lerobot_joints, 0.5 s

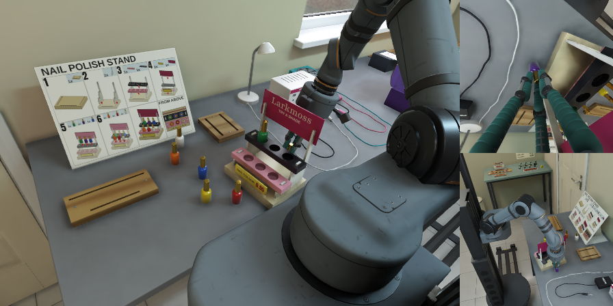R joints 91 -58 48 101 13 41 -131, 409 -306 62, 9 21 -97, -93 37 -1, 15. Torso joints 791. Base. Camera -16 258 582, 61 -47 -64, -56 -82 8
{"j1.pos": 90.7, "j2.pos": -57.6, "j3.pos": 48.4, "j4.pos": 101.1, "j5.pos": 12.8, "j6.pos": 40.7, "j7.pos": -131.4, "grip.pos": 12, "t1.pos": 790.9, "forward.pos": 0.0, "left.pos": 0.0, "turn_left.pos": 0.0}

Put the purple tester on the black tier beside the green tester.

{"j1.pos": 89.4, "j2.pos": -56.0, "j3.pos": 41.2, "j4.pos": 102.2, "j5.pos": 8.0, "j6.pos": 47.4, "j7.pos": -129.8, "grip.pos": 6, "t1.pos": 791.0, "forward.pos": -0.1, "left.pos": -0.2, "turn_left.pos": 0.0}
